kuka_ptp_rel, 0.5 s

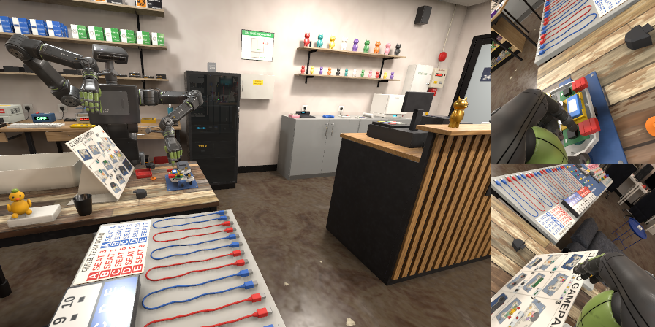R joints 142 24 -114 116 95 -69 88, 424 -44 1107, 0 0 -100, 100 0 0, 96, tips 15 -12 123, 21 106 124, 4 106 125, -13 107 122, -28 104 102. L joints 97 55 -121 109 44 -54 85, 510 272 826, -2 0 -100, -99 -16 2, 18, tips 15 -24 125, 15 -70 125, 6 -43 74, -10 -40 66, -22 -39 60. Torso joints 381. Base. Camera 1747 137 1244, -86 40 -32, 41 91 4

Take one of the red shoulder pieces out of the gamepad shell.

R: PTP_REL {A1 0.04, A2 0.00, A3 0.03, A4 0.05, A5 0.02, A6 -0.02, A7 0.04}
L: PTP_REL {A1 -0.30, A2 -1.78, A3 -0.52, A4 -5.34, A5 4.14, A6 9.95, A7 -13.55}
L: GRIP(18.1)
